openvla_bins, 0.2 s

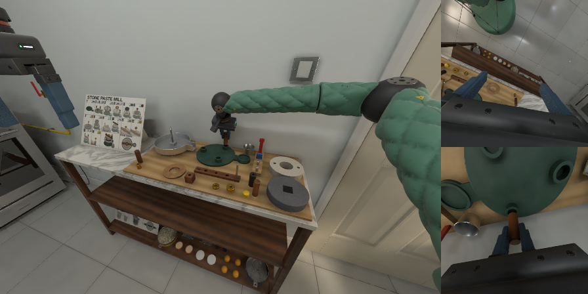R 29 -56 776, 11 61 78, -95 -17 26, 21. L -322 -48 259, 0 86 51, -100 -3 5, 110. Camera 446, 0 -86 -51

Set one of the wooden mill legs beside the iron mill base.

128 132 130 130 129 126 0 128 128 128 128 128 128 255
